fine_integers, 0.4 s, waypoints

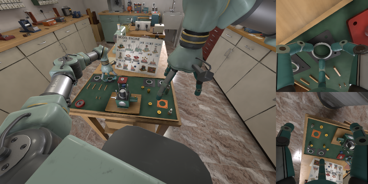R 383 -3 292, 0 0 -100, 0 100 0, 142, tips 0 -82 147, 71 41 147, -71 41 147. L 596 493 16, 1 0 -100, 25 -97 0, 47, tips 0 32 134, 27 -16 133, -27 -15 133. Base. Head 22 47. Camera 100 31 534, 63 25 -74, 37 -93 0
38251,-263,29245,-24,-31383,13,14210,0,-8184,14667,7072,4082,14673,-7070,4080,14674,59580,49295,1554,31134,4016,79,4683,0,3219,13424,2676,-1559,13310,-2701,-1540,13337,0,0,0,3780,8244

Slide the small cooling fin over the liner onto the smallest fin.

38258,-257,29242,-25,-31386,10,14210,0,-8180,14669,7068,4079,14675,-7068,4079,14675,59311,48941,2451,31132,4016,72,2958,0,2815,13175,2076,-1159,13010,-2101,-1240,13037,-4,-6,-1,3780,8244
